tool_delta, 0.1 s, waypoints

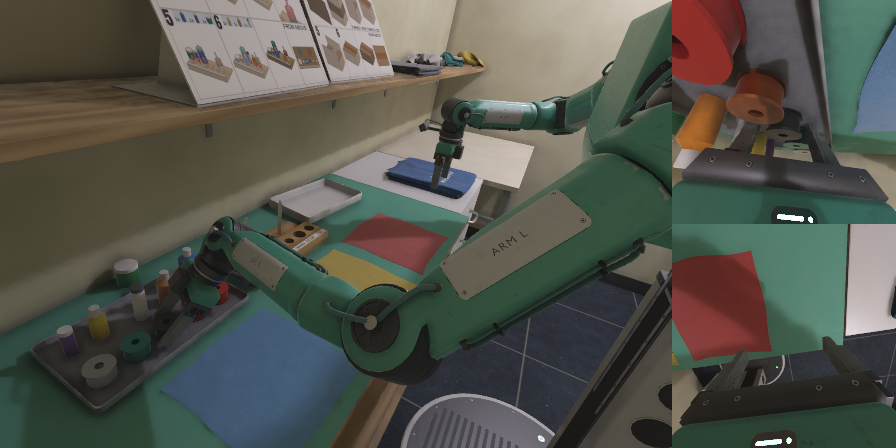R 369 384 1067, 0 100 0, 50 0 87, 110. L -269 523 504, -55 77 -33, 50 -1 -87, 66. Base. Camera 546, 5 48 88, 99 -10 0

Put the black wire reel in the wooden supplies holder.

R500500500500500500500 L499500500501501499500 B500500500
